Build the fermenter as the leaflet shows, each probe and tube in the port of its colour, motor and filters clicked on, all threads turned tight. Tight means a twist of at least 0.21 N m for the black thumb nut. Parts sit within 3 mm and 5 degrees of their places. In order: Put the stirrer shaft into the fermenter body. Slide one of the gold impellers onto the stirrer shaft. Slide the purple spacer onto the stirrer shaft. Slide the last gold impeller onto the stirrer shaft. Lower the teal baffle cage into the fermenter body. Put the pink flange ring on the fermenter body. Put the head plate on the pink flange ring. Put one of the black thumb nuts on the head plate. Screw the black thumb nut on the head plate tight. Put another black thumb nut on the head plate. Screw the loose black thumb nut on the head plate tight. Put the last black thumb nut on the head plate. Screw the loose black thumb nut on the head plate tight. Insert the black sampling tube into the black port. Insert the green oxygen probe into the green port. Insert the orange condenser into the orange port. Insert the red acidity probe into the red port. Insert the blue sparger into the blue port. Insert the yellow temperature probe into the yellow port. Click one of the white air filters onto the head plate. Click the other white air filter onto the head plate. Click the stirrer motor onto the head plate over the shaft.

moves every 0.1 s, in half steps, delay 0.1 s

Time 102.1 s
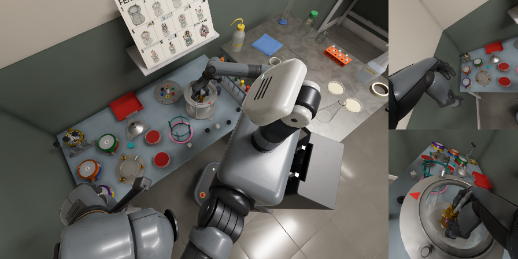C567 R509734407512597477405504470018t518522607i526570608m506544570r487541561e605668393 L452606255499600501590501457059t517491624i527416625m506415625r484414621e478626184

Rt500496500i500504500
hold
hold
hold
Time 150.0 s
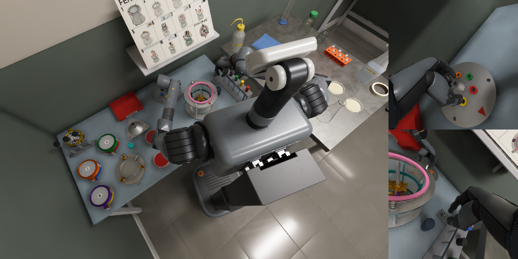C567 R540716437500600500423500564001t517534624i525559625m506544575r487540566e638667378 L452744436500600499530499405048t517486623i526421624m506421625r487460567e463691323

L500498500
hold
hold
L498512508
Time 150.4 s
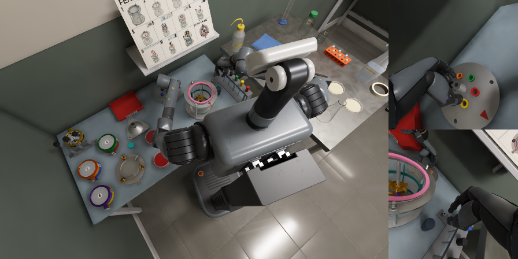C567 R540716437500600500423500564001t517534624i525559625m506544575r487540566e638667379 L452744437500600500531500405048t517486623i526421624m506421625r487460567e464690323

L497524514
L499528510
L499528503
L500516500
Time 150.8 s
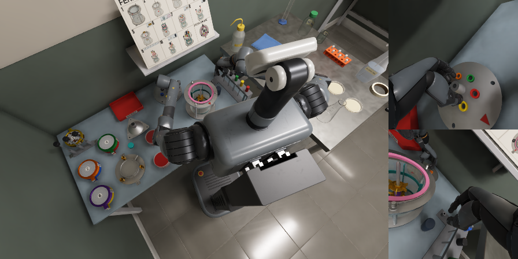C567 R540716437500600500423500564001t517534624i525559625m506544575r487540566e638667379 L451748438500600500531500405048t517486623i526421624m506421625r487460567e465690326

hold
hold
Lt500497500i500503500m500503500
L500502500t500495500i500505500m500505500
hold
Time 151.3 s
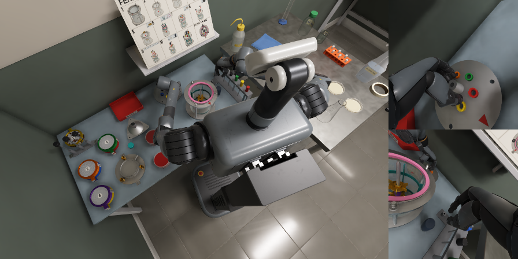C567 R540716437500600500423500564001t517534624i525559625m506544575r487540566e638667379 L451750439500600500531500405047t517485623i526421624m506421625r487460567e465690326

Lt500496500i500504500m500505500
Lt500496500i500504500m500505500
Li500504500m500505500
Lt500496500i500504500m500505500
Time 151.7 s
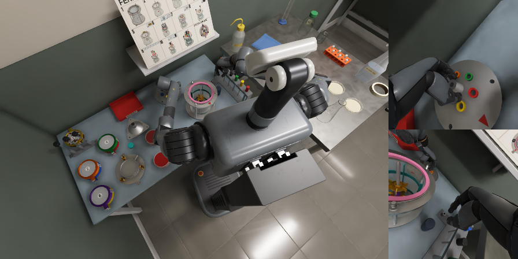C567 R540716437500600500423500564001t517534624i525559625m506544575r487540566e638667379 L451751439500600500531500405036t517480623i526427624m506428624r487460567e465690326

Lt500496500i500504500m500505500
Lt500496500i500504500m500505500
Lt500496500i500504500m500505500
Lt500496500i500504500m500505500
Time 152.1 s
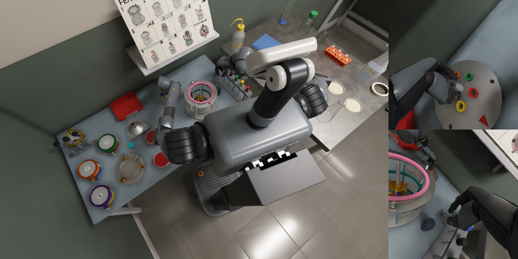C567 R540716437500600500423500564001t517534624i525559625m506544575r487540566e638667379 L451751439500600500531500405026t517476624i525432624m506434625r487460567e465690326

Lt500501500i500504500m500505500
Li500504500m500501500
Lt500493498i500502499m500503498r500500499
Lt501479495i500507498m500508496r500500497
Lt503468489i499512496m500513494
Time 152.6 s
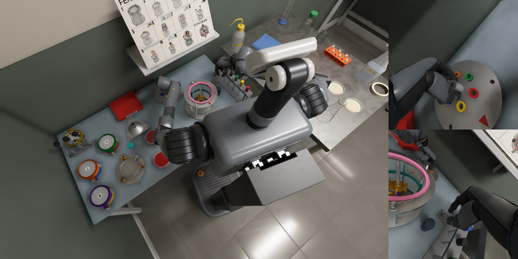C567 R540716437500600500423500564001t517534624i525559625m506544575r487540566e638667379 L451751439500600500531500405023t517476624i525436625m506437625r487460567e465690326

Lt503468488i499514495m500514493r500500497
Lt504469488i499515495m500515493r500500497
Lr500500497
L500498500i499516495r500500497
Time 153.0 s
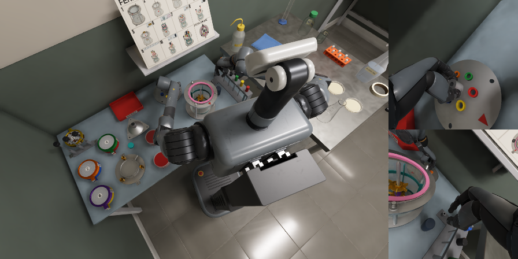C567 R540716437500600500423500564001t517534624i525559625m506544575r487540566e638667379 L451751438500600500531500405018t517472623i525435624m506438624r487460563e465690326

Lr500500497
L499496498
L499484494r500499497
L497472483
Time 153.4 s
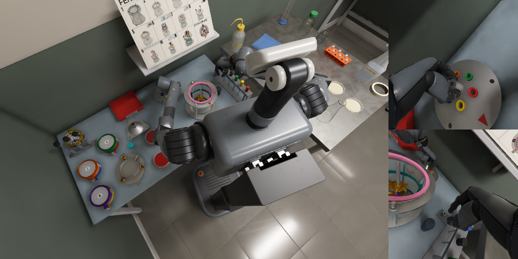C567 R540716437500600500423500564001t517534624i525559625m506544575r487540566e638667379 L451751438500600500531500405018t517471623i525435625m506438624r487460560e465690326

L491470461
L484480438t503470488m500516493r500499499
L482478422
L481476418
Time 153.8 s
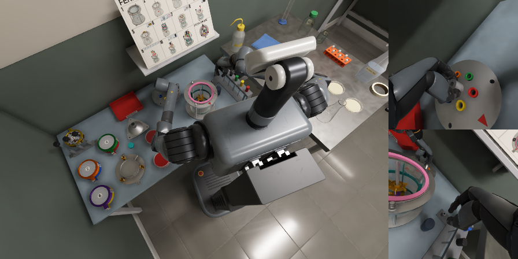C567 R540716437500600500423500564001t517534624i525559625m506544575r487540566e638667379 L450747432500600500531500405018t517471623i525435625m506438624r487459558e462693317

L481474418
L482472420
L486462422e481494425
L490454425500498500500e482490427
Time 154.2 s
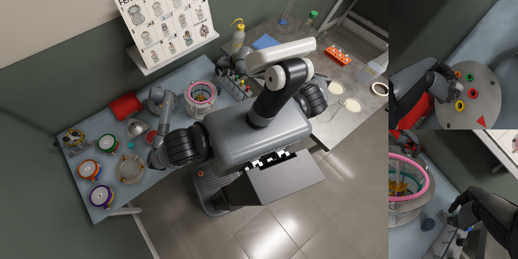C567 R540716437500600500423500564001t517534624i525559625m506544575r487540566e638667379 L445742412500600500531500405018t516471623i525435625m506438625r487458557e459695299

L496442435
L505432446
L517422462
L530420475
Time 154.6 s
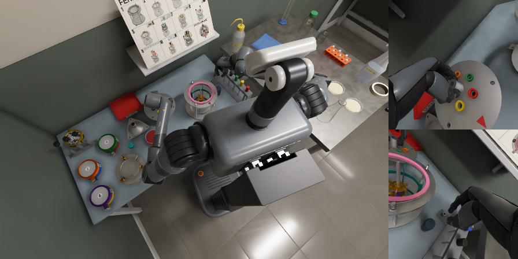C567 R540716437500600500423500564001t517534624i525559625m506544575r487540566e638667379 L444731398500600501532501405018t516471623i525435625m506438625r487458557e456693285

L539420491
L547422500
L553424508
L557430513500498500500t505470489i499517494r500499499
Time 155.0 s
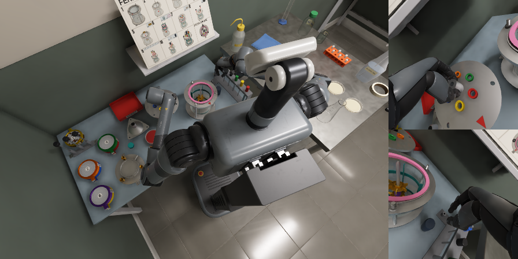C567 R540716437500600500423500564001t517534624i525559625m506544575r487540566e638667379 L452715394500600500532501405018t516471623i525435625m506438625r487458557e455692284

L561434517
L566438517
L568444516
L569446517
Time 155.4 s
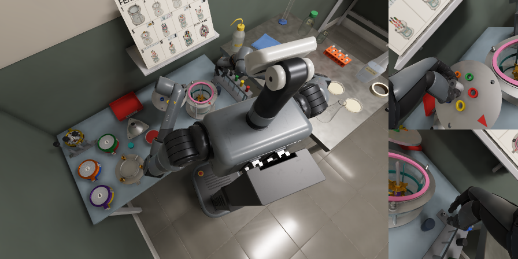C567 R540716437500600500423500564001t517534624i525559625m506544575r487540566e638667378 L465702398500600501533501406018t517471623i525435625m506438625r486457556e457693295

L570452516
L573454517
L576460518499498498500
L579464518
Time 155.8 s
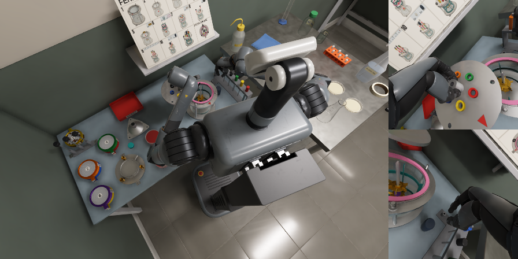C567 R540716437500600500423500564001t517534624i525559625m506544575r487540566e638667379 L481692401500600500533501406018t517472623i525435625m506438625r486457556e460694308

L581474522
L575484528
L549504536500500500500
L518524543
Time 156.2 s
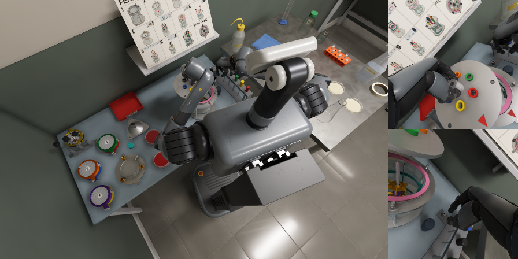C567 R540716437500600500423500564001t517534624i525559625m506544575r487540566e638667379 L498687407500600500534500406018t517472623i525435625m506438625r486457556e467693322

L481534546
L458536543e479494496
L460532531e479496492
L473524516e487500489
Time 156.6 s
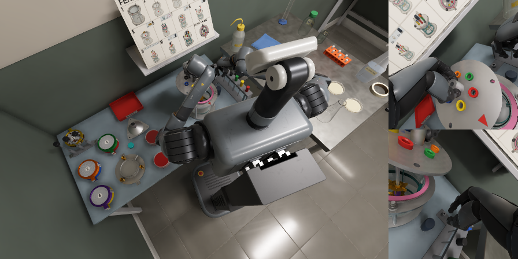C567 R540716437500600500423500564001t517534624i525559625m506544575r487540566e638667378 L496694416500600499534499406018t517472623i525435625m506438625r486457556e467691324

L489512504e493502492
hold
L499494498
hold
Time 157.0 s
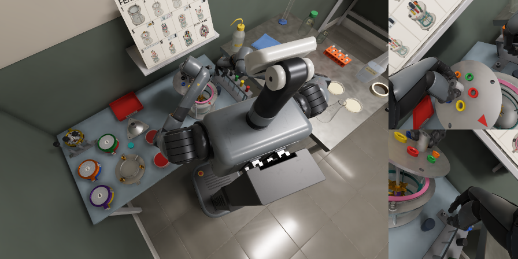C567 R540716437500600500423500564001t517534624i525559625m506544575r487540566e638667379 L493698419500600500534500406018t517472623i525435625m506438625r486457556e465691323

hold
hold
hold
hold
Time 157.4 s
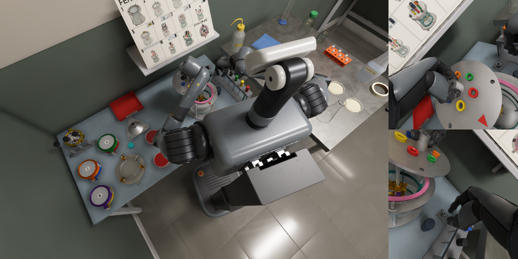C567 R540716437500600500423500564001t517534624i525559625m506544575r487540566e638667379 L492698419500600500534500406018t517472623i525435625m506438625r486457556e465691323

hold
L501494497
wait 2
L521494485501498502500
L541496471
L551498465501498502500
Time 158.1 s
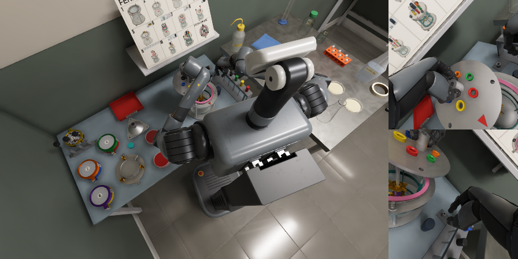C567 R540716437500600500423500564001t517534624i525559625m506544575r487540566e638667379 L494698418500600500535500406018t517472623i525435625m506438625r486457556e466692323

L553498464
L549496466500498500500
L544498469500496500500
L529506478
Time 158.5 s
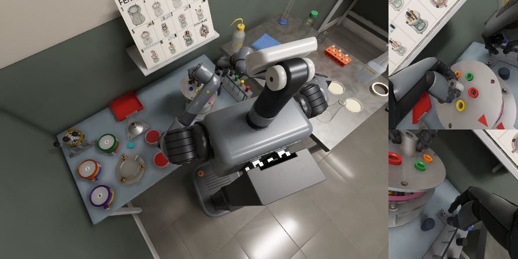C567 R540716437500600500423500564001t517534624i525559625m506544575r487540566e638667379 L505699410499600501536501407018t517472623i525435625m506438625r486457556e470694321

L513516490
L501520497
L500518500
L500510500
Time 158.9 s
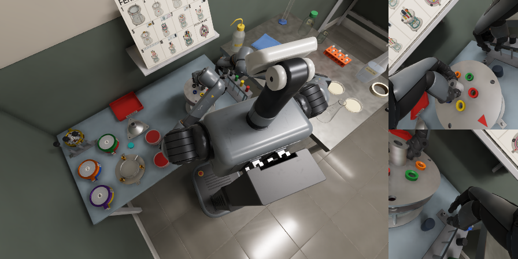C567 R540716437500600500423500564001t517534624i525559625m506544575r487540566e638667379 L509702408499600501537501407018t517472623i525435625m506438625r486457556e472695318

L500502500
L500498500
L502498499
L502500499
